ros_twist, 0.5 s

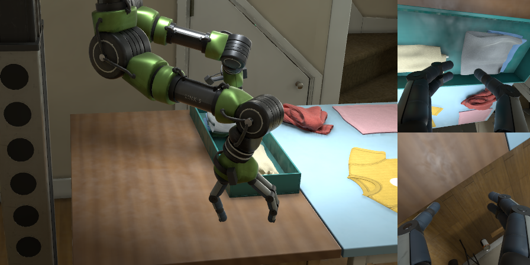R 363 -452 121, 27 1 -96, 88 -42 24, 90, tips 0 -54 146, 12 53 147, -12 52 147. L 485 167 114, 14 14 -98, 1 99 14, 38, tips 0 28 145, 12 -27 146, -12 -27 146. Base. Camera 34 -1543 788, 18 90 -39, 98 -18 4

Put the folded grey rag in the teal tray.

right_twist: {linear: {x: 0.000, y: 0.000, z: 0.000}, angular: {x: 0.00, y: 0.00, z: 0.00}}
right_gripper: {position: 0.090}
right_thumb: {thumb_x: 0.000, thumb_y: 0.000, thumb_z: 0.000}
right_index: {index_x: 0.000, index_y: 0.000, index_z: 0.000}
right_middle: {middle_x: 0.000, middle_y: 0.000, middle_z: 0.000}
left_twist: {linear: {x: 0.007, y: -0.003, z: 0.004}, angular: {x: -0.11, y: -0.11, z: 0.35}}
left_gripper: {position: 0.039}
left_thumb: {thumb_x: 0.000, thumb_y: 0.000, thumb_z: 0.000}
left_index: {index_x: 0.000, index_y: 0.000, index_z: 0.000}
left_middle: {middle_x: 0.000, middle_y: 0.000, middle_z: 0.000}
cmd_vel: {linear: {x: 0.000, y: 0.000}, angular: {z: 0.000}}
